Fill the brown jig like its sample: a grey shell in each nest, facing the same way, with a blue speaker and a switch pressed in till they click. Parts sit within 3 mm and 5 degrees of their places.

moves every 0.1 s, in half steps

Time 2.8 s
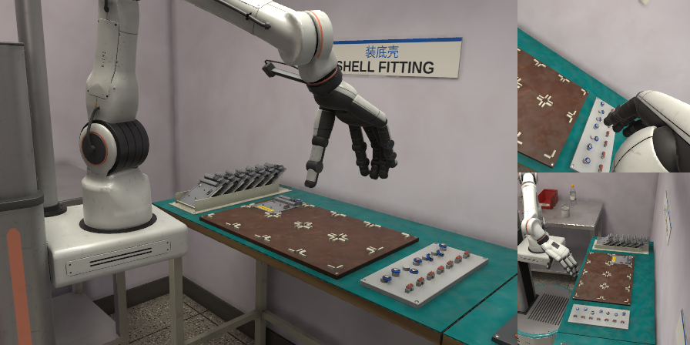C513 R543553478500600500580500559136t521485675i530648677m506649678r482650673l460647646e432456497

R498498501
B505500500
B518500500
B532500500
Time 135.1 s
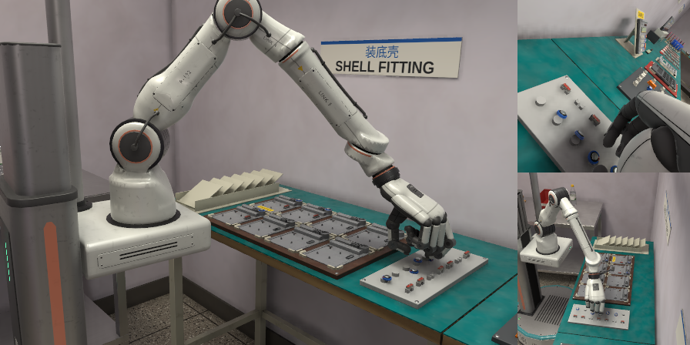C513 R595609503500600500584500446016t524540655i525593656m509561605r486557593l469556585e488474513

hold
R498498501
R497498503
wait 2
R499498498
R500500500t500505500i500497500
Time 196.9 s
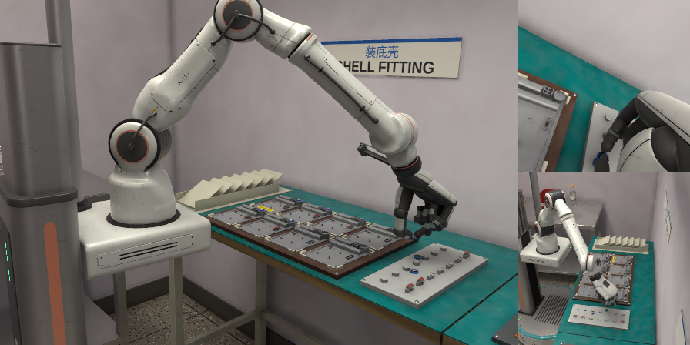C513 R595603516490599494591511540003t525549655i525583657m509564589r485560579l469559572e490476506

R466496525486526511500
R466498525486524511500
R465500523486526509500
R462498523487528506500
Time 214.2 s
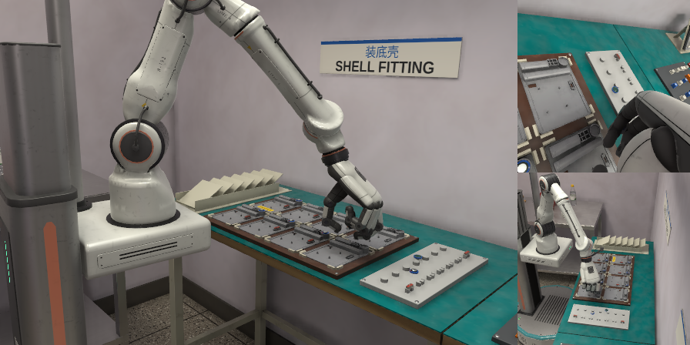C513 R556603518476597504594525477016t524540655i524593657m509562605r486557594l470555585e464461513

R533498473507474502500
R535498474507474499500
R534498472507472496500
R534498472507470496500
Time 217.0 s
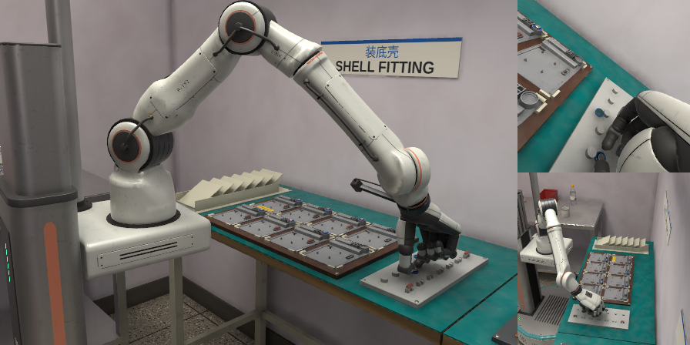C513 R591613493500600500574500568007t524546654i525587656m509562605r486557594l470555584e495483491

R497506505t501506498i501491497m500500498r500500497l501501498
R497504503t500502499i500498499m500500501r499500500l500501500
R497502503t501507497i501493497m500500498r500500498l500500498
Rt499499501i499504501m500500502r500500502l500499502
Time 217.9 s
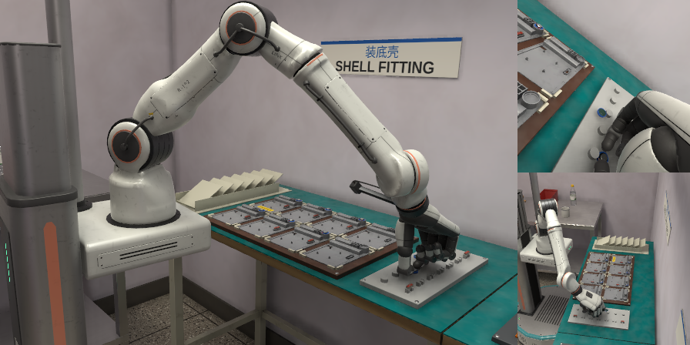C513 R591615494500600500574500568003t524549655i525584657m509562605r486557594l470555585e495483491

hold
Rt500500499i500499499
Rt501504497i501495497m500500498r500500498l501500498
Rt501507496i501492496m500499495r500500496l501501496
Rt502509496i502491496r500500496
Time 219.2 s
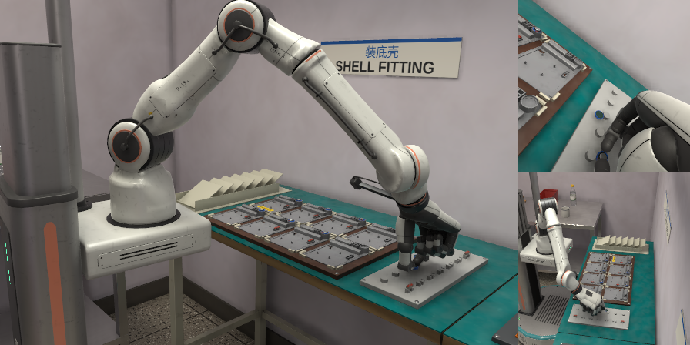C513 R591611494500600501575500567002t524549655i526584657m509561592r486558583l470558575e493481492

R504448527498522504500
R506462536499530508500m500502498r500502498l500501498
R507480541500532513500
R509488542500532516500
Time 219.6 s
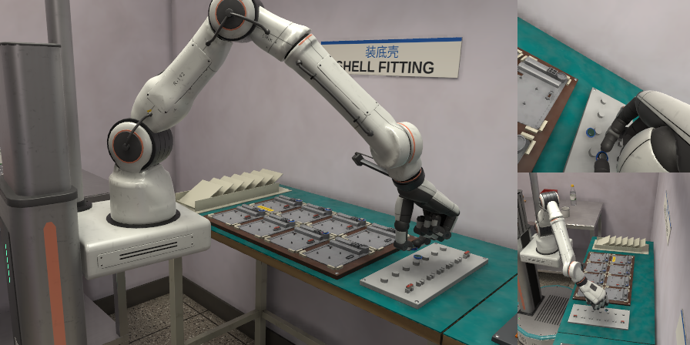C513 R592604500495600501585504553003t525549655i526584657m509563590r486559580l469559573e489476498

R509494539500532518500
R509498539498532520500
R509498542497534518500
R507498543494534515500
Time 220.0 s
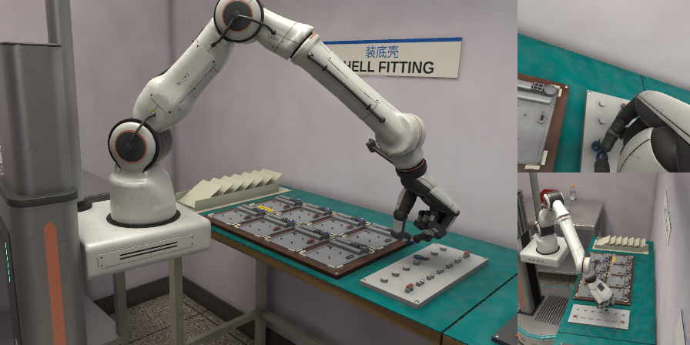C513 R593603510480598503594519528003t525549655i526584657m509564589r486560580l469560572e491477504

R508496545493534511500
R507496546492536506500
R504498546491536502500
R503498544489536496500
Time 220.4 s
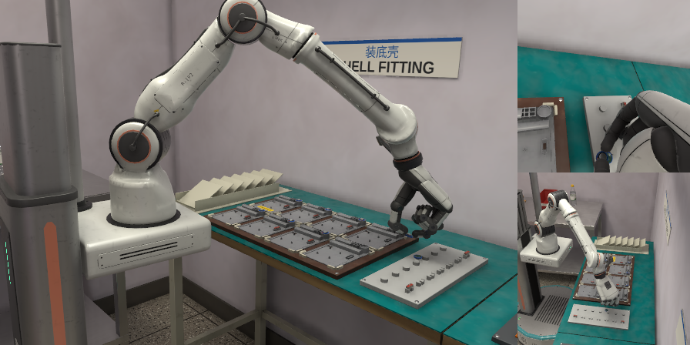C513 R595603520475597505597525501003t525549655i526584657m509564589r486560580l469560572e491477511

R503496544489534493500
R501496546490534490500
R501498543490534488500
R500498541491532486500
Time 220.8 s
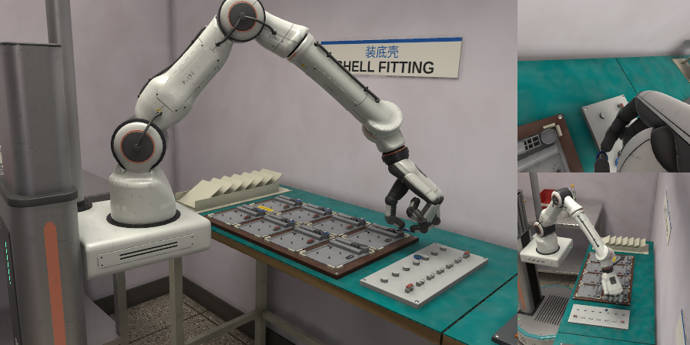C513 R596603529482598503595518475003t525549655i526584657m509564589r486560580l469560572e489475518

R500498541493532488500
R501498543493534485500
R501498546493536485500
R500498544494536487500
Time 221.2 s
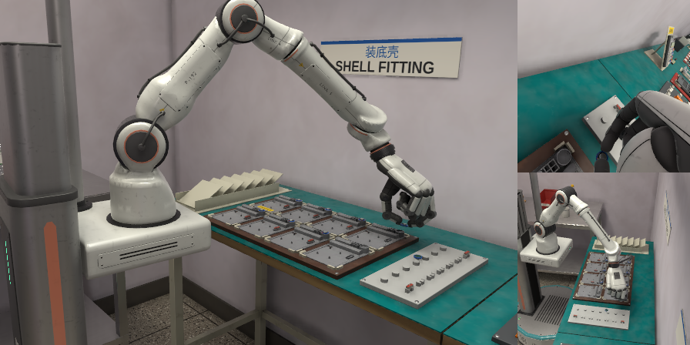C513 R597602539493600502587507451003t525549655i526584657m509564589r486560580l469560572e489476526

R501502543496536488500
R503508542496534493500
R500518538499530496500
R502532527499522498500
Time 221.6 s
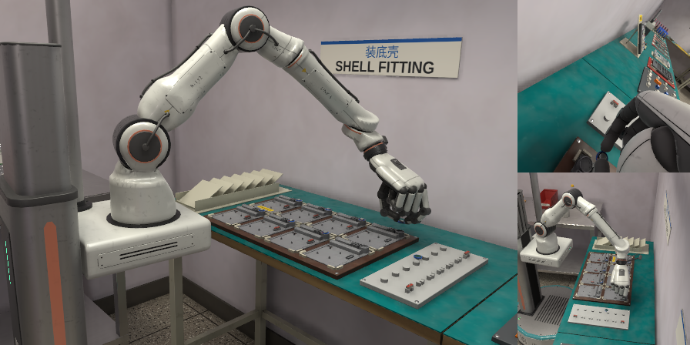C513 R598604548500600500572500431003t525549655i526584657m509564589r486560580l469560572e492481534

R500536516500514500500
R499528506
R498514501
hold
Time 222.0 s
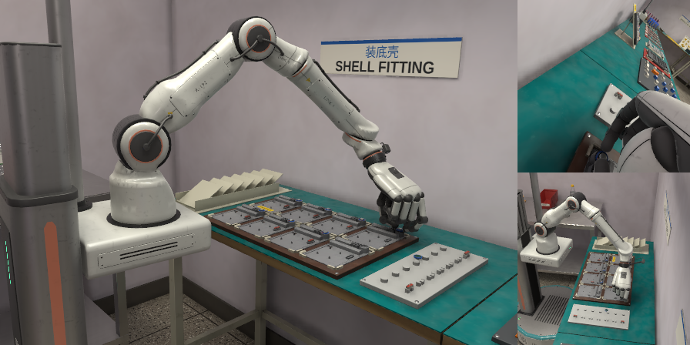C513 R598611550500600500567500426003t525549655i526584657m509564589r486560580l469560572e495486537

hold
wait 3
R499500498
hold
hold
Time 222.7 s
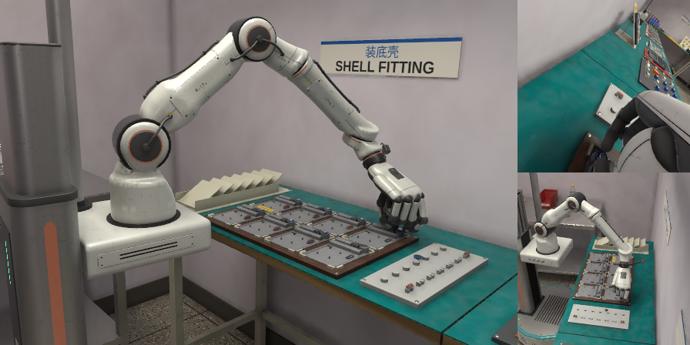C513 R598611550500600500568500426003t525549655i526584657m509564589r486560580l469560572e495486537

hold
R499498496
hold
R499500498
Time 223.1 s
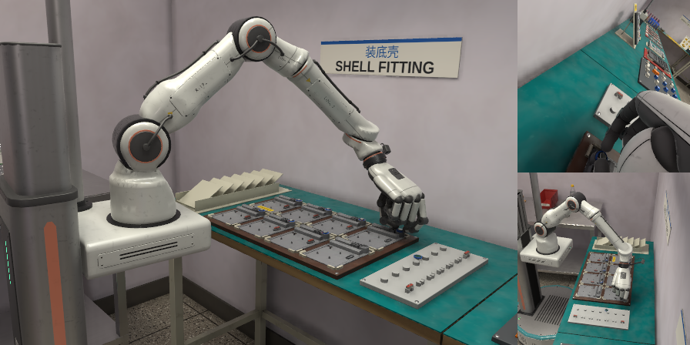C513 R598611549500600500568500426003t525549655i526584657m509564589r486560580l469560572e495485537

hold
hold
R499498498t500505498i500496498
Rt500501500i500499500
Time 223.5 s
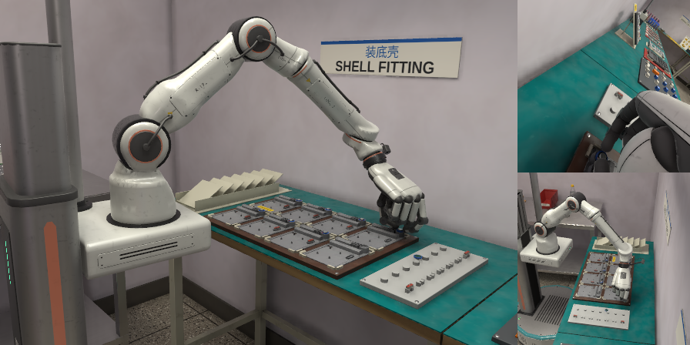C513 R598611549500600500568500426003t525549655i526584657m509564589r486560580l469560572e495486537

Rt500499500i500501500
R497496500t500498500i500502500
R495488504t500497500i500503500
R489480509t500494500i499506500m500499505r500499502l501498503
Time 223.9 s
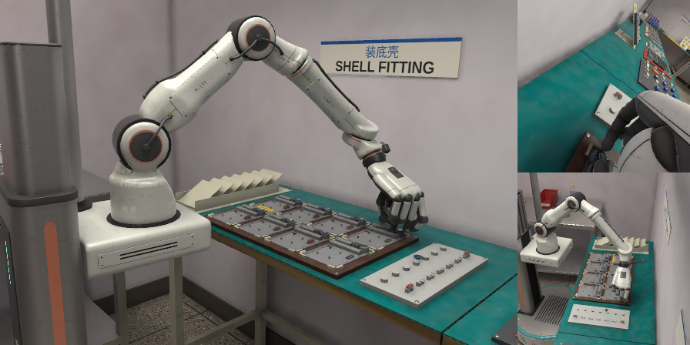C513 R598609550500600500568500426007t525547655i526586657m509564589r486560580l469560572e495485537

R480484519t500493500i499508500m500499508r500499505l500498505
R475494526m500499508r500499505l501497508
R482506520m500500509r500498509l500499505
R494514505m500499508l500500504
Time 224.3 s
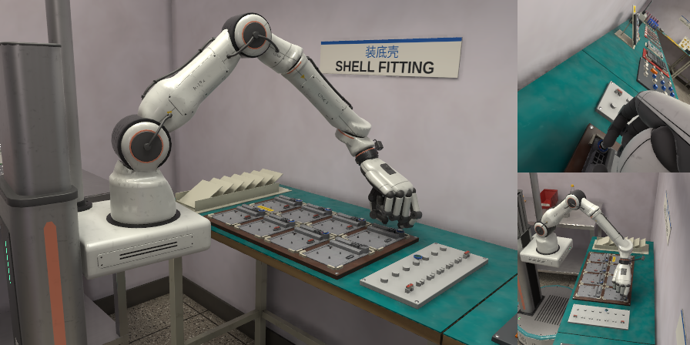C513 R594609554500600500568500426016t524541655i525593657m509563600r486557588l469557579e492483538

R497522500m500499507r500499506l500500502
R499526498l501500502
R497538500r500500503l501500502
R494542499i499503503l501500502
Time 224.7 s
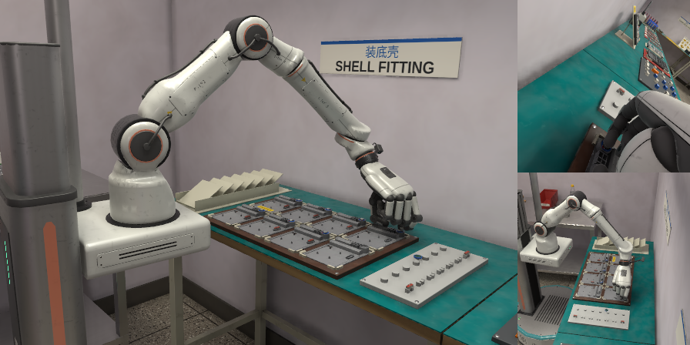C513 R595611554502600500568499426014t524541654i525590652m509562605r486557593l469557582e494485539

R493520498i498504505
R492498496t501499501i498504506l500499501
R487482493i498505507l500499501
R481474487
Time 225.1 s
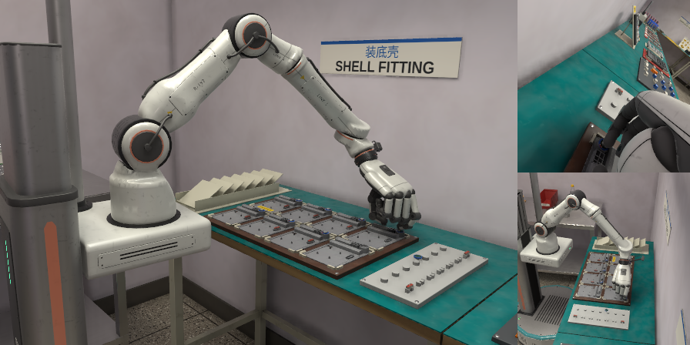C513 R593609554500600500568500426017t524540655i524594659m509562605r486557594l469556584e492484539

R487478487i499503503l501499501
Ri500499498
Ri501498497
hold
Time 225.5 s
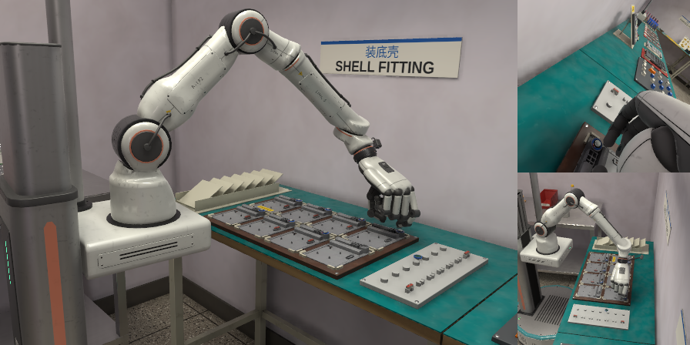C513 R592607552500600500568500426017t525540655i524594657m509562605r486557594l470555584e491481537

R500496500t500503500i501495499
R503484495t500504500
R510474487t500504500
R527476467500502500500t500499500
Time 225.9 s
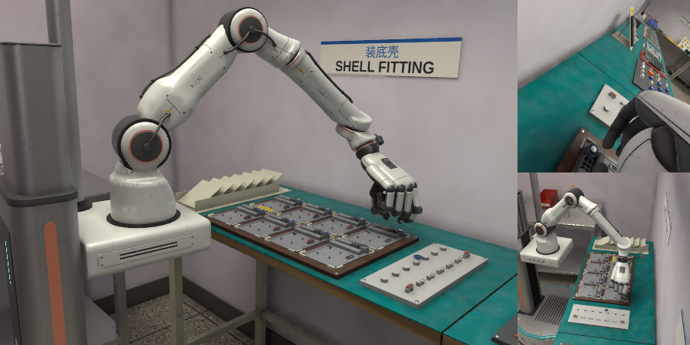C513 R594604551500600500568500426011t525543655i525590657m509562605r486557594l470555584e490481536

R545488448500504500500t500501499i500496499m500500498r500500498l500501499
R557496433500506500500t500498500i500499500m499500500r499500500l500501500
R561498427500506500500t500503499i500496499m500500499r500500499l500500499
R566498423499506498500t500501500i500501500m500500501r500500501l500500501
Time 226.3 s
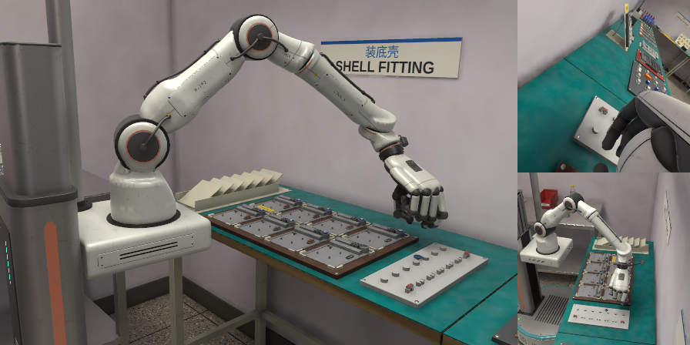C513 R607603536499600500565501424010t525543654i525587656m509561604r486557593l470556584e497485532

R566498426500506497500
R567498424500506497500
R564498427
R557506433499504498500
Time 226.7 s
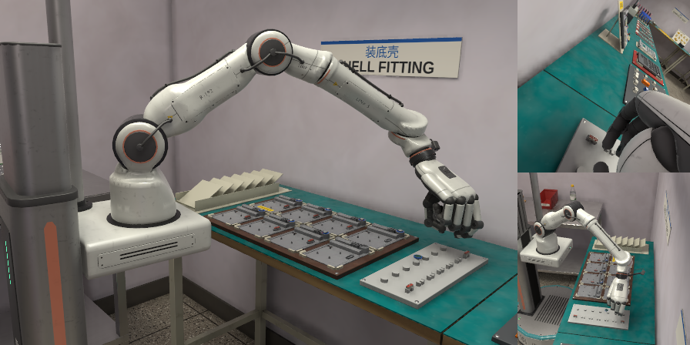C513 R620603522499600501562501422010t525544654i525589656m509561605r486557594l469556585e505493525

R547516446
R527526470
R510526487499502496500
R500516497
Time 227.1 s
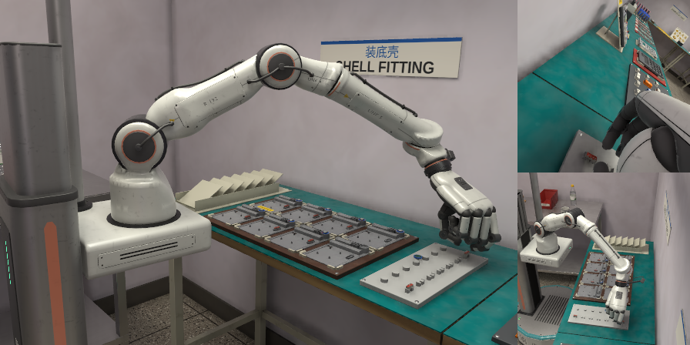C513 R628609514499600501560501420010t525544654i525589656m509561605r486557594l469556585e510501522

hold
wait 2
R498498501
hold
R498496501
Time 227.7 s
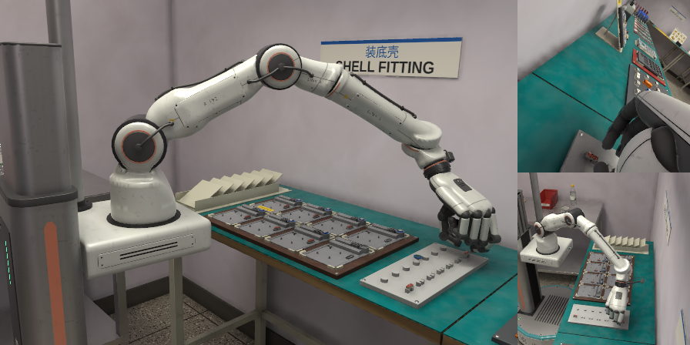C513 R628609514500600500560500420010t525544654i525589656m509561605r486557594l469556585e510501523

hold
R498498501
hold
hold
R505506503t500505500i501495500
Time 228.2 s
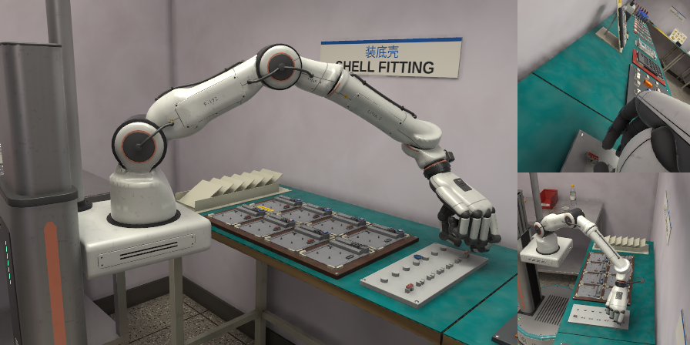C513 R628609515500600500560500420010t525544654i525588656m509561605r486557594l469556585e510501523

R509514505500500503500
R509518505i500495500
R505510503t500503500i500495500
R501504502i500495500
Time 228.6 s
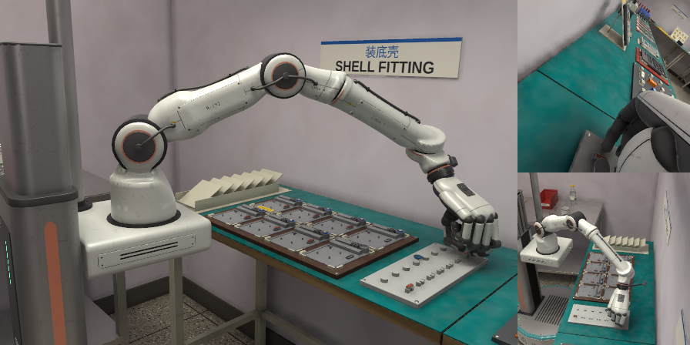C513 R630612516499600500560501420001t525549654i526582657m509561605r486557594l469556585e513506523

Rt500502500i501495500
Rt500503500i501495500
Rt500504500i501495500
Rt500504500i500495500
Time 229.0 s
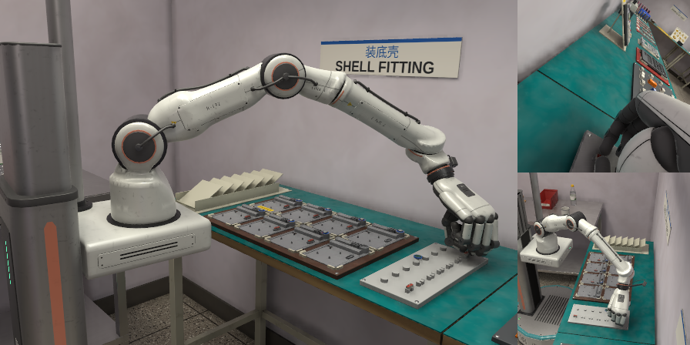C513 R630612516499600500560501420000t525553654i527576657m509561605r486557594l469556585e513506523

Rt500504500
Rt500499500i500499499
R497498500t501506497i502493496m500500498r500500498l501500498
Rt502513493i503486491m500500496r500500496l501500496
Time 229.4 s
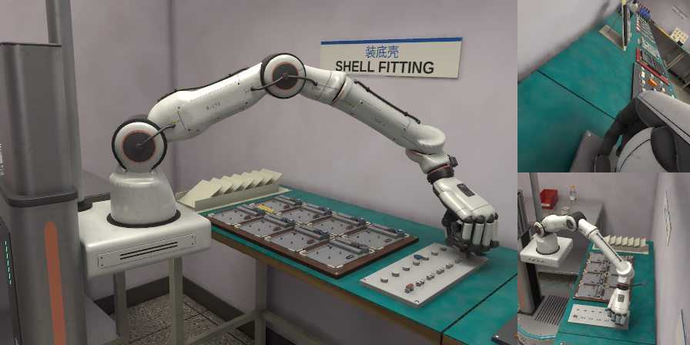C513 R630612516499600500560501420000t525553655i527575657m509561604r486557593l470556584e513506523

Rt502519490i503482489m500500495r500500496
R497496500m500500495r500500496l501501496
R497484500t503520490m500500495r500500496l501501496
R496470501i503482488m500500496r500500496
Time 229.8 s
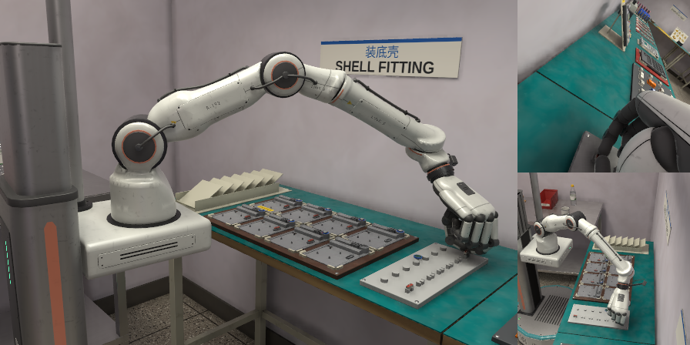C513 R630611516499600500560501420000t525554655i528575657m509562597r486557587l470557578e513505523

R482456510m500500496r500501496l500501497
R462452520m500500496r500501496l500501497
R438466535
R417484547500500500500t504520489m500501496r499501496l500501497
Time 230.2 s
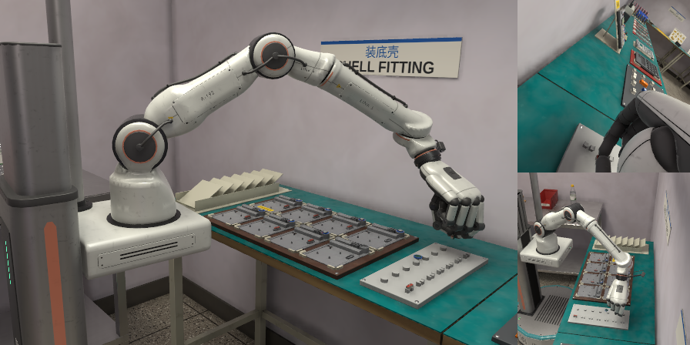C513 R620603521500600500560501420000t524554655i526575657m509562593r486558583l470558575e506495525

R405496554500498500500
R405498554
R406500553m500502498r500502499l500501499
R408502552
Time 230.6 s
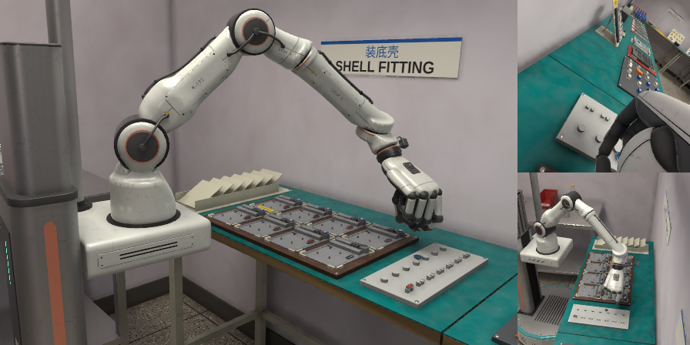C513 R600603532501600500561500421000t524554655i526575657m509564590r486559580l469559573e495482529

R417514547501498502500
R431526538r499502499
R458536521
R482534510500500503500
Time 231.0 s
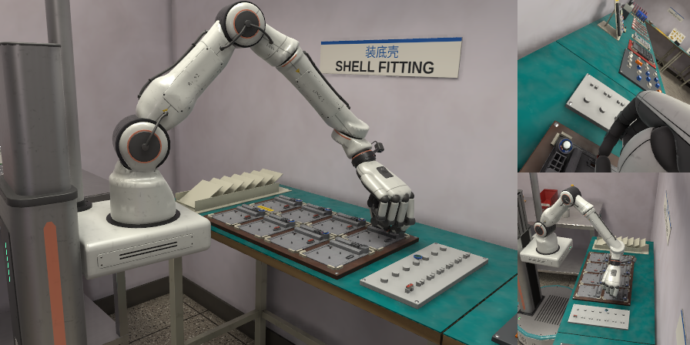C513 R588609539501600500562500421000t524554655i526575657m509564589r485561580l469560573e489478532

R496522501
hold
R499498498
hold
hold
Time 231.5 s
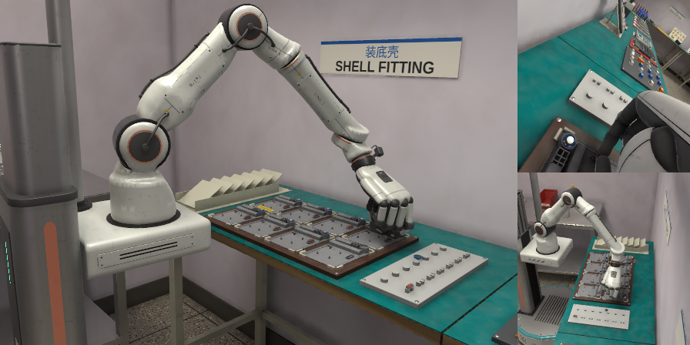C513 R588611539500600500562500421000t524554655i526575657m509564589r485561580l469560573e490479533

hold
R499498498
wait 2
R499502496500504500500
R499506496500506500500
R500510497500506500500
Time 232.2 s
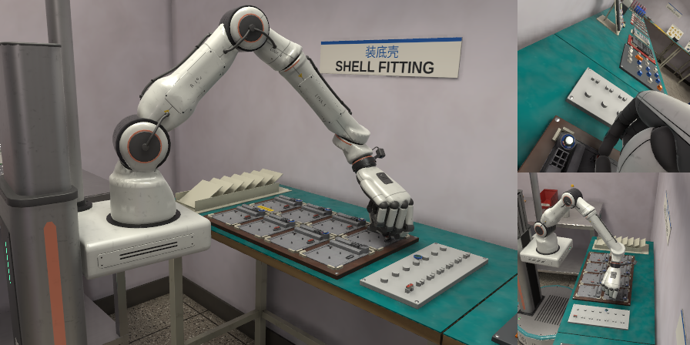C513 R588612539500600500559500420000t524554655i526575657m509564589r485561580l469560573e491480533

R500508500
R499508498
R496506498
R497504497
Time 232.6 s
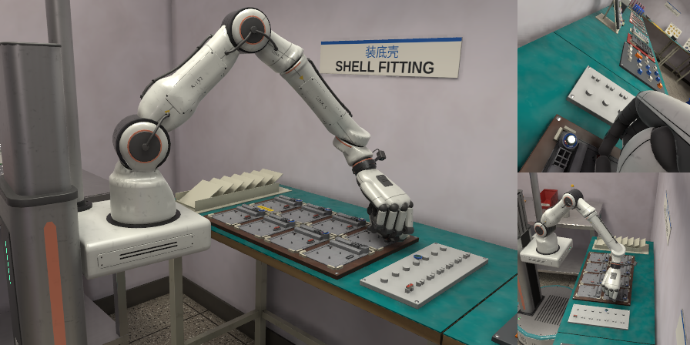C513 R588613539500600500559500419000t524554655i526575657m509564589r485561580l469560573e492481534

hold
hold
R499502498t502511495i502490495
R499500498t500499500i500499500
Ri500501500
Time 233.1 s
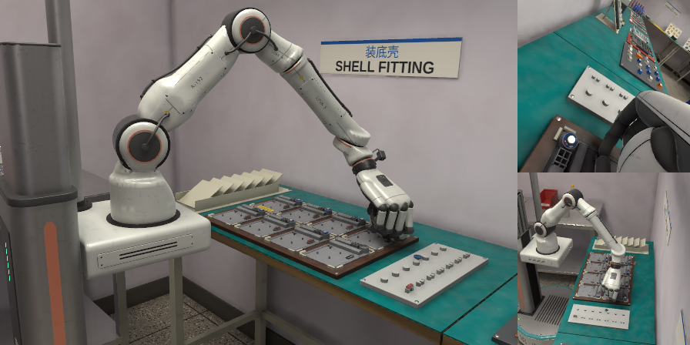C513 R588613539500600500559500419000t524553655i526575657m509564589r485561580l469560573e492481534

Rt500498500i500502500
Rt500497500i500503500
R497496500t500497500i499504500
R494484505t500491500i498510499m500498506r500499502l501497503
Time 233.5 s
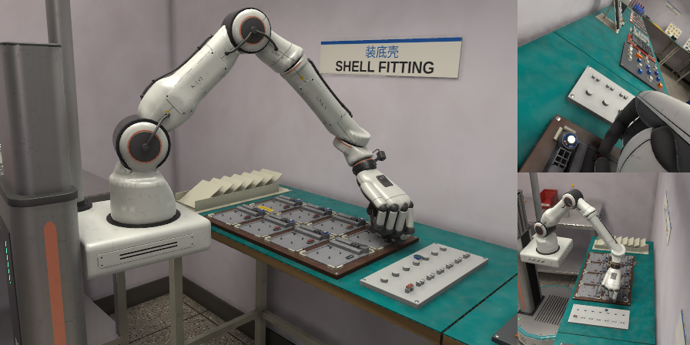C513 R588613539500600500559500419000t524550655i526578657m509564589r485561580l469560573e492481534

R490472510t500491499i498511499m500497510r500497509l500498504
R482478520t501495500m500497511r500499507l501497508
R477494526t501500500m499500509r500499504l500499505
R484508518i500501500m500500503r500500503
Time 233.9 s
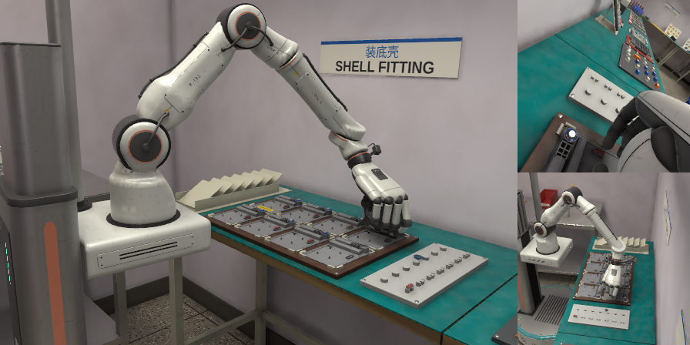C513 R585610543500600500559500419010t524543655i525589657m509561601r486559587l469556580e489479535

R494512508m500500503r500500503l501500502
R497520500m500500503r500500503l501500502
R499528498r500500503l501500502
R497540497r500500503l500500502
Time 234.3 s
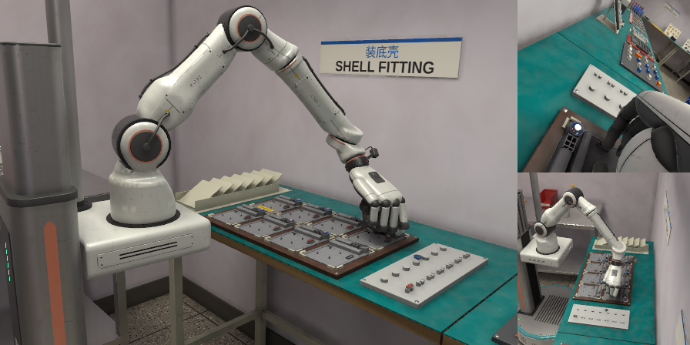C513 R584612544500600500559500419008t525544655i525587654m509561604r486558590l469556582e490480536

R496546498i499503504m500501501l501500502
R493520501i498506507r500499502
R489492499i498507510l501499501
R484478493i498508509
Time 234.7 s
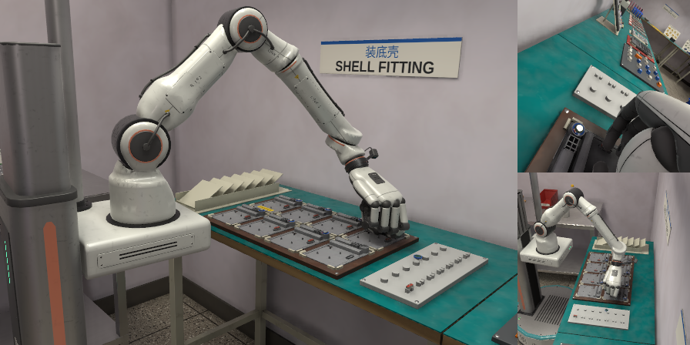C513 R585612544501600500559499419008t525545655i525586655m509562605r486558593l470556584e490480536

R481472487i498507506
R488480489i499503502
Ri500498498
R499498498i501496496
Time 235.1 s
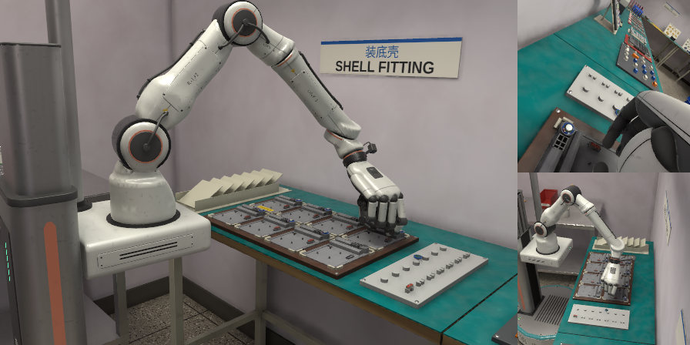C513 R582609542500600500559500419011t525544655i524592660m509562605r486557594l470555584e487477534

hold
hold
hold
R497482500
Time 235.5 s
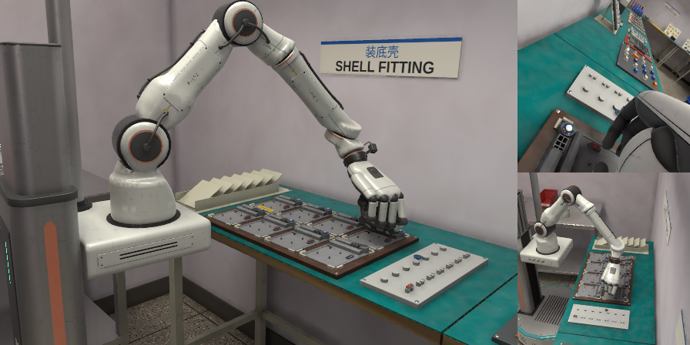C513 R582608542500600500559500419010t525544655i525589657m509562605r486557594l470555584e487477534

R499468496500502500500t500504498i501495498m500500498r500500498l500500499
R506464482500510500500t500501500i500497500m499500500r500499500l500500501
R515474465500520500500t500503498i501496498m500500499r500500499l500501500
R522486448500528500500t501510496i502490496m500500497r500501497l501501497
